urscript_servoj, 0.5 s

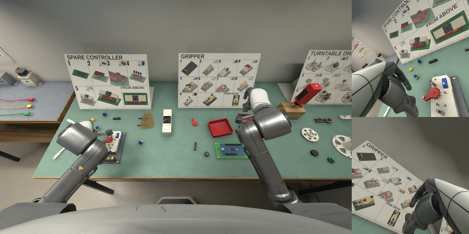R joints -1 23 -17 134 -16 -69 38, 550 -306 1043, 49 -9 -87, 85 -15 50, 7, tips 17 34 122, 18 68 124, 7 47 80, -11 43 71. L joints -7 37 -25 138 -9 -101 62, 417 361 945, -1 12 -99, -85 -52 -5, 7, tips 17 -34 122, 18 -68 124, 7 -47 80, -11 -43 71. Torso joints 843. Base. Head 0 55. Camera 125 1 1531, 57 0 -82, 0 -100 0
servoj([-0.0234, 0.4074, -0.2896, 2.3321, -0.2775, -1.1987, 0.6624]) # right
rq_move(238) # right
set_thumb([0.017, 0.034, 0.122]) # right
set_index([0.018, 0.068, 0.124]) # right
set_middle([0.007, 0.047, 0.080]) # right
set_ring([-0.011, 0.043, 0.071]) # right
servoj([-0.1214, 0.6428, -0.4439, 2.4017, -0.1656, -1.7551, 1.0807]) # left
rq_move(237) # left
set_thumb([0.017, -0.034, 0.122]) # left
set_index([0.018, -0.068, 0.124]) # left
set_middle([0.007, -0.047, 0.080]) # left
set_ring([-0.011, -0.043, 0.071]) # left
set_torso([0.843])
set_base([0.000, 0.000, 0.0000])
set_head([0.0008, 0.9591])

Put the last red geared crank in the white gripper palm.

rq_move(239) # right
set_thumb([0.018, 0.035, 0.122]) # right
set_index([0.018, 0.068, 0.123]) # right
set_middle([0.007, 0.047, 0.079]) # right
servoj([-0.1336, 0.6413, -0.5031, 2.4037, -0.2511, -1.6721, 1.0791]) # left
rq_move(230) # left
set_thumb([0.017, -0.032, 0.122]) # left
set_index([0.018, -0.070, 0.124]) # left
set_middle([0.007, -0.047, 0.079]) # left
set_base([0.000, 0.000, -0.0001])
set_head([0.0030, 0.9593])
